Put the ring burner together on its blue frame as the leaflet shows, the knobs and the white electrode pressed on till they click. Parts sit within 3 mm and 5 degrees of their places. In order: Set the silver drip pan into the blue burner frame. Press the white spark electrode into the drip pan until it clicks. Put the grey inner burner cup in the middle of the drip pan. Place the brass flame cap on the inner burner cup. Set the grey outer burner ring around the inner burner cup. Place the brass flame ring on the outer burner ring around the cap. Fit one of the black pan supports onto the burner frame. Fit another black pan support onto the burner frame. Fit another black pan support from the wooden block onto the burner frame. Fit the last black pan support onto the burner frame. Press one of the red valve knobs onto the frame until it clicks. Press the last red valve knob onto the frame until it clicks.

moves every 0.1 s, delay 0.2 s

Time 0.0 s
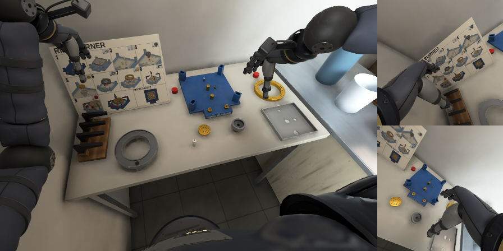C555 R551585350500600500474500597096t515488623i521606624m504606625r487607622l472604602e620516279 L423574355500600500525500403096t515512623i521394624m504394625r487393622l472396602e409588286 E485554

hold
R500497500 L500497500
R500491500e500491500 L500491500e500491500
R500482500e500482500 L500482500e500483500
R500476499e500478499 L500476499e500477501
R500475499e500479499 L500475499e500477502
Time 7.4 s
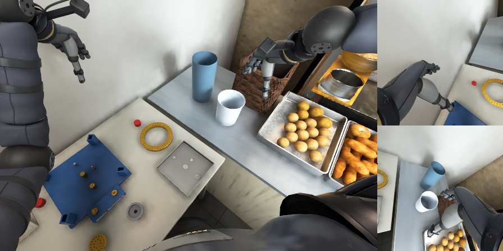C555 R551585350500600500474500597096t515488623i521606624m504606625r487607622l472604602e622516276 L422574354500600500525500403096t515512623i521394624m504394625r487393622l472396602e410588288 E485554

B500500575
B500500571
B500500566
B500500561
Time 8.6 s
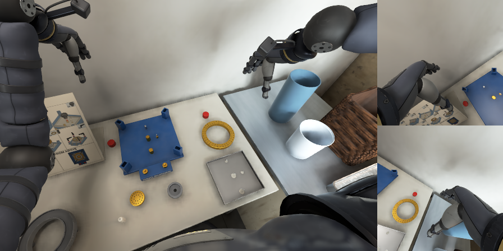C555 R551585350500600500474500597096t515488623i521606624m504606625r487607622l472604602e620516279 L422574355500600500525500403096t515512623i521394624m504394625r487393622l472396602e409588286 E485554

hold
hold
hold
hold
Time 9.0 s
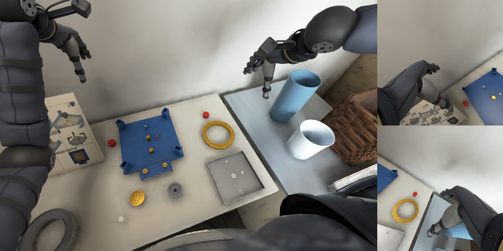C555 R551585350500600500474500597096t515488623i521606624m504606625r487607622l472604602e620516279 L423574355500600500525500403096t515512623i521394624m504394625r487393622l472396602e408588286 E485554

E512500
E537500
E564500
E576500
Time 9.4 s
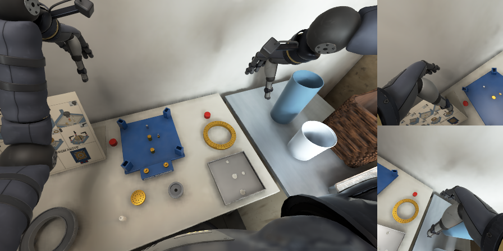C555 R554585348500600500477500597096t515488623i521606624m504606625r487607622l472604602e622516276 L426574357500600500523500403096t515512623i521394624m504394625r487393622l472396602e410588289 E487554

E566500
E541500
hold
hold
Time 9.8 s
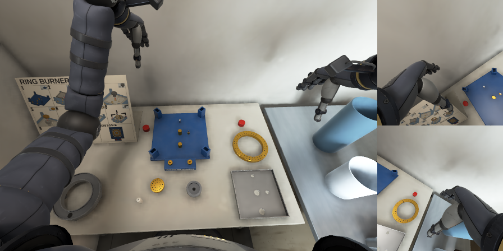C555 R586585327500600500506500600096t515488623i521606624m504606625r487607622l472604602e630516238 L466574372500600500494500400096t515512623i521394624m504394625r487393622l472396602e431588312 E503554

hold
hold
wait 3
R503501499500501500500
R508504497500502500500
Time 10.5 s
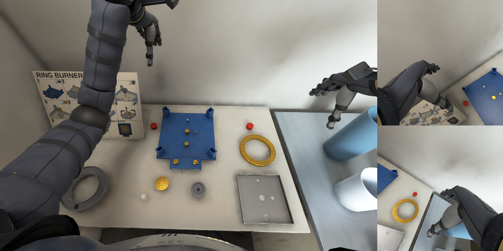C555 R590585324500600500510500599096t515488623i521606624m504606625r487607622l472604602e630516233 L471574374500600500490500401096t515512623i521394624m504394625r487393622l472396602e434588314 E506554

R513507494500504500500e508517490
R517511492500505500500e510526488
R518515491500506500500e511533487
R516520491499506501500e511540488
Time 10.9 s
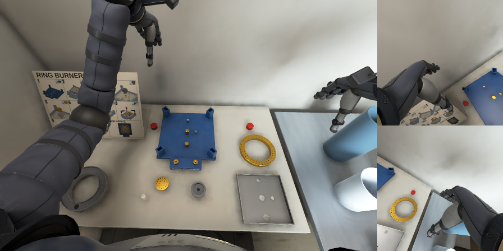C555 R594587322500600500515500599096t515488623i521606624m504606625r487607622l472604602e632520231 L472574374500600500490500401096t515512623i521394624m504394625r487393622l472396602e434588314 E506554

R511524492499505501500e510547491
R503527494499504501500e507549497
R494528497499502501500e504553504
R485527501499500501500e501555510
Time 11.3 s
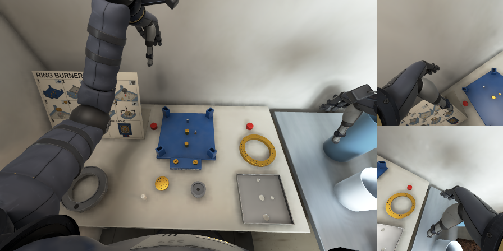C555 R600597318498600499523501597096t515488623i521606624m504606625r487607622l472604602e636538225 L471574374500600500490500401096t515512623i521394624m504394625r487393622l472396602e434588315 E506554

R477525504499498501500e497553516
R470519508500496500500e493549524
R466516509500495499500e490544528
R465510511500494499500e488536531
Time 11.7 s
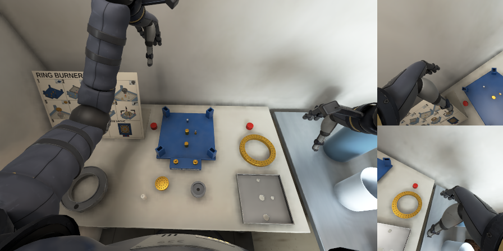C555 R592608319496600498522503598096t515488623i521606624m504606625r487607622l472604602e637561229 L471573374500600500490500401096t515512623i521394624m504394625r487393622l472396602e434588315 E506554

R468506510501495498500e488527529
R473503508502495498500e489520524
R478501506501496499500e491514519
R486500504501497499500
